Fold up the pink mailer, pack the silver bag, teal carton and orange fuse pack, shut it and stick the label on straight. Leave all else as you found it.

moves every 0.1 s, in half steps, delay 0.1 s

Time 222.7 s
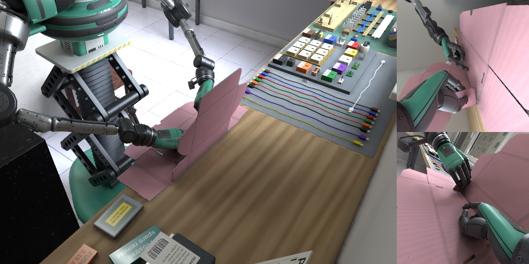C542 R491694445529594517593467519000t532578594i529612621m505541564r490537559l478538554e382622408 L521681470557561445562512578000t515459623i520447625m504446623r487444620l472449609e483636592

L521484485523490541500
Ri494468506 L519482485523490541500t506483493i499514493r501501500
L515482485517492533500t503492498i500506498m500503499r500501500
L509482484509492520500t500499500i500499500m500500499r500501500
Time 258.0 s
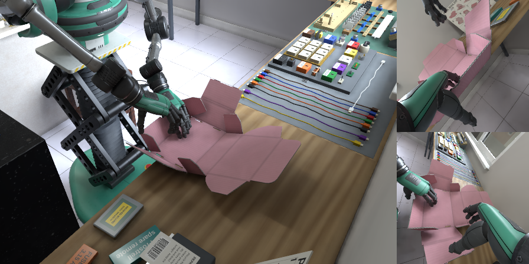C542 R478647422501600500594499534090t517496625i521606624m504595626r488593624l472584610e398539411 L482691469517597485446522581096t515507625i521398625m504391625r488399621l472400605e461650582

Rl501507496 Li501503501m500513502
Lm500514501
Rt500503501i500498501m500499500r500500499l500501500 Li501503501m500515501
R508504494500498498500t500510501i500490501m500493500r500493500l500494503 L502518504m500516501
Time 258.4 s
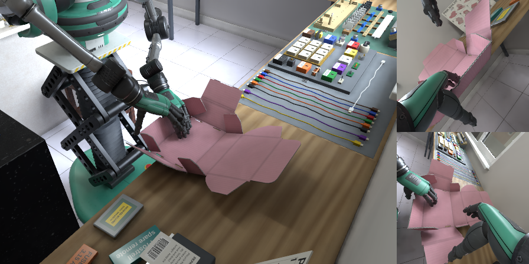C542 R478647422501600500594499534096t515488623i521606624m504606625r487606621l472602603e398539411 L483691469517597485446522581096t515507625i521399625m504392625r488399621l472400605e461650582

R514506489500494496500t500511501i500485501m500487500r500488500l500490505 L502510504m500516501
R523510483502490494500t500512500i500487500m500487500r500487500l500493504 L506508502m500516501
R531514477502486490500t499511500i500489500m500487500r500487500l500493503 L510510496m500515501
R535516473503484486500t499512500i500488500m500488500r500487500l500490502 L518512491m500513501
